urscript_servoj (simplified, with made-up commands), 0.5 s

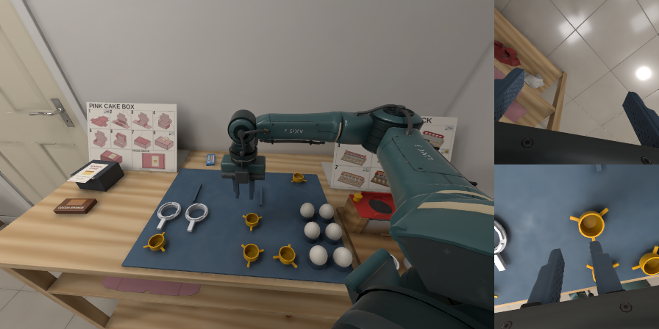R joints 93 53 -93 109 -88 89 91, 435 -230 136, -1 0 -100, -58 -81 1, 30. L joints 46 103 -38 114 101 -94 15, 314 474 207, 0 0 -100, 0 100 0, 110. Torso joints 386. Base. Head -31 35. Camera 105 -45 510, 70 -41 -58, -51 -86 0
right: servoj([1.6251, 0.9301, -1.6288, 1.8981, -1.5316, 1.5536, 1.5863])
right: rq_move(186)
left: servoj([0.7981, 1.7948, -0.6684, 1.9814, 1.7693, -1.6379, 0.2666])
left: rq_move(0)
set_torso([0.386])
set_base([0.000, 0.000, 0.0000])
set_head([-0.5332, 0.6187])

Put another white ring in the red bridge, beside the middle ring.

right: servoj([1.5471, 0.4753, -1.6287, 1.4214, -1.5727, 1.4995, 1.5656])
